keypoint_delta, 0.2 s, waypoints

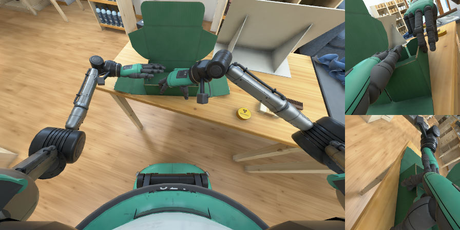R 7 398 298, -7 99 13, -96 -11 26, 94, tips 15 -8 124, 24 101 126, 6 101 125, -10 40 66, -22 39 59. L -113 439 385, 57 81 -12, -81 53 -24, 28, tips 55 -104 74, 26 -142 99, 4 -153 102, -17 -145 97, -40 -121 88. Base. Head 0 50. Camera 458, 0 90 45, 100 0 0

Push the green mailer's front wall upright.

R500502503504499497495499500t500500500i500500500m499500500r500500500l500500500 L503518501500499502493505500t500499500i500499498m500500500r500500500l497506505 B500500500 E501500
